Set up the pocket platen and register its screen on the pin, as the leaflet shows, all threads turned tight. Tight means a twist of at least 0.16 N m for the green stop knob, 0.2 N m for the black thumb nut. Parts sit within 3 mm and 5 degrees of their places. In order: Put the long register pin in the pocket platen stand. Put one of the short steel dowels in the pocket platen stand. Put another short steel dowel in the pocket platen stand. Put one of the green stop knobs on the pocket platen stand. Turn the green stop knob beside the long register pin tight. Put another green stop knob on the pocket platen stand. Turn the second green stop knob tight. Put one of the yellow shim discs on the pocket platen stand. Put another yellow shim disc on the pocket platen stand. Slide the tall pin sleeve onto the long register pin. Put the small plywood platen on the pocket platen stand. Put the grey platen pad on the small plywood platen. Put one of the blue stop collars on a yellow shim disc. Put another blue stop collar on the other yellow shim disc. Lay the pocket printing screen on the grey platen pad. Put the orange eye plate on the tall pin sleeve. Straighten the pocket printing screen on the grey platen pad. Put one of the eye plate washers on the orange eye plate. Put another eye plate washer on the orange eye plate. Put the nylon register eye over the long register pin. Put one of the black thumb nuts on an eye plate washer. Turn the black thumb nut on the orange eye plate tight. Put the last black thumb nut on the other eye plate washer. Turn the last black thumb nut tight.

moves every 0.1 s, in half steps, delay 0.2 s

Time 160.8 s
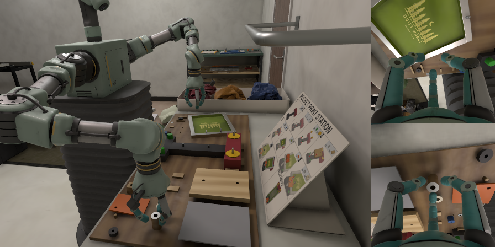C523 R474618372500600500433500574033t500475646i522513647m479512647e405541369 L508595537500600500514500401038t500527647i524486646m476486646e499504599

Rt500505500i496497500m505497500
Rt500505500i496497500m505497500
Rt500499500i495497500m505497500
Rt500501499i498499499m502499499
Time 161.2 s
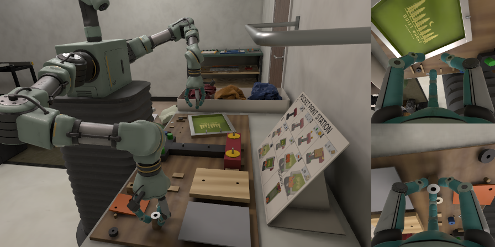C523 R474618372500600500433500574022t500481647i518510647m484509647e405541369 L508595537500600500514500401038t500527647i524486646m476486646e499504599

Rt500506497i493497496m506497496
Rt500511496i488494494m511494494
Rt500512495i486492492m514492492
hold
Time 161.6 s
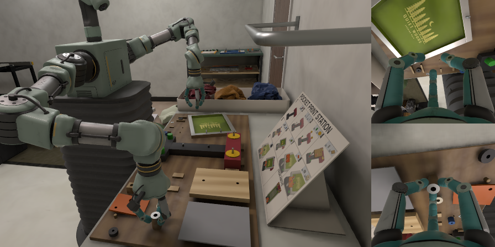C523 R474618372500600500433500574020t500482646i516510647m485508646e405541369 L508595537500600500514500401038t500527647i524486646m476486646e499504599

Rt500510496
R498490501m514493493
R499484503i487491493
R499468509
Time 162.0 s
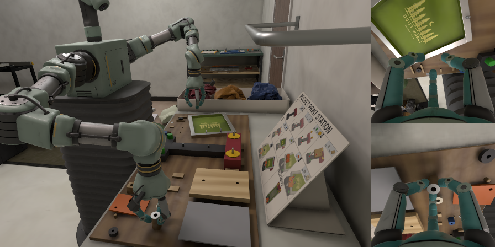C523 R474618372500600500433500574019t500482646i516510646m486507646e405541369 L508595537500600500514500401038t500527647i524486646m476486646e499504599

R502454523
R509440548
R515432575
R520430608
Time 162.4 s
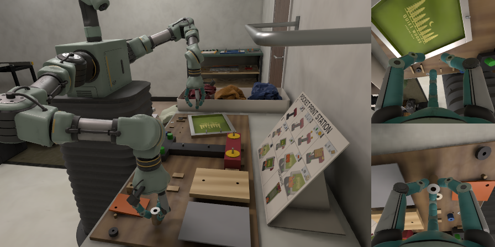C523 R474613375500600500433500574019t500482646i516509646m486507646e405540369 L508595536500600500514500401038t500527647i524486646m476486646e499504599

R522434635
R520438653
R515444663
R508448667e590498520
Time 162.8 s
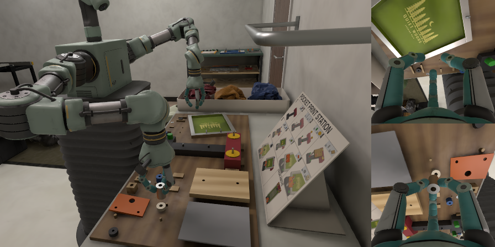C523 R478603393500600500433500574019t500482646i516509646m486507646e411539370 L509595537500600500514500401038t500527647i524486646m476486646e499504599

R502454670
R494458670
R486462671
R478468672
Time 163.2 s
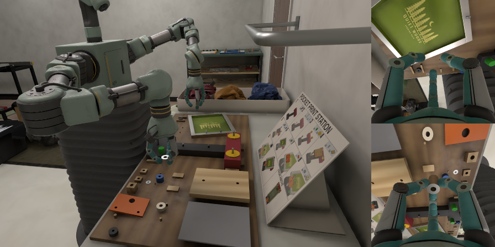C523 R479596419500600500433500574019t500482646i516509646m486507646e425539373 L508595537500600500514500401038t500527647i524486646m476486646e499504599

R471472670
R462478669
R457482667m513494493
R450488661
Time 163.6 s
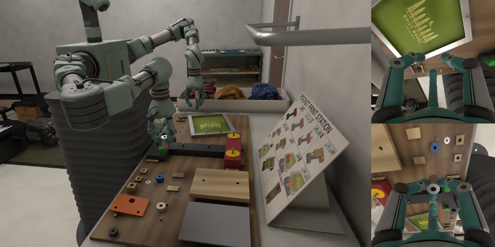C523 R476592445500600500433501574019t500482646i516509646m486507646e445540383 L509595537500600500514500401038t500527647i524486646m476486646e499504599

R447492651
R449496629
R456498606
R465498574
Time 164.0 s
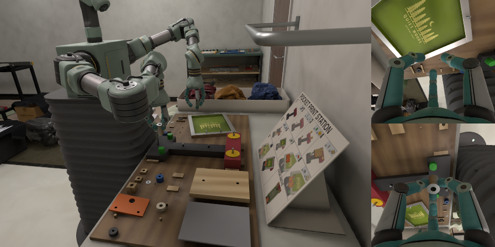C523 R468590469500600499433501574019t500482646i516509646m486508646e465544401 L509595537500600500514500401038t500527647i524486646m476486646e499504599

R477498547
R486498524
hold
hold
